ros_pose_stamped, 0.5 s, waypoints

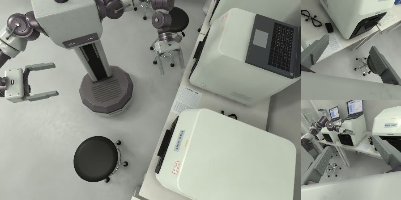R 434 -121 1209, 12 99 -7, 99 -13 -3, 104. L 478 369 1053, 83 -5 -56, 2 -99 12, 104. Camera 820 73 1751, -31 18 -93, 39 92 4
right_pose: {position: {x: 0.4340, y: -0.1207, z: 1.2093}, orientation: {x: -0.555, y: -0.477, z: -0.505, w: 0.458}}
right_gripper: {position: 0.1040}
left_pose: {position: {x: 0.4780, y: 0.3693, z: 1.0533}, orientation: {x: 0.882, y: 0.037, z: 0.468, w: 0.048}}
left_gripper: {position: 0.1040}

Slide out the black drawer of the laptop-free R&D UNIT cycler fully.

right_pose: {position: {x: 0.4334, y: -0.1212, z: 1.0881}, orientation: {x: -0.554, y: -0.477, z: -0.505, w: 0.458}}
left_pose: {position: {x: 0.4777, y: 0.3693, z: 0.9320}, orientation: {x: 0.882, y: 0.037, z: 0.468, w: 0.048}}
